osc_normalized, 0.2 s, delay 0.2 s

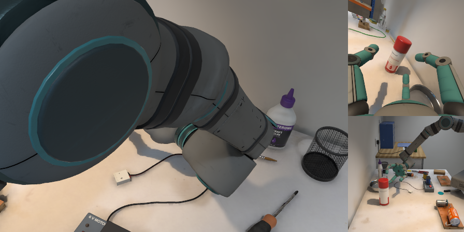R 442 537 144, -25 97 -8, 97 24 -5, 98, tips 0 -88 179, 33 19 179, -44 25 179. Camera 299 -16 601, 28 67 -69, 94 -33 6

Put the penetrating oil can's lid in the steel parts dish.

[0.000, 0.007, -0.005, 0.001, 0.011, -0.007, -0.07, 0.000, 0.000, 0.000, 0.000, 0.000, 0.000, 0.000, 0.000, 0.000]
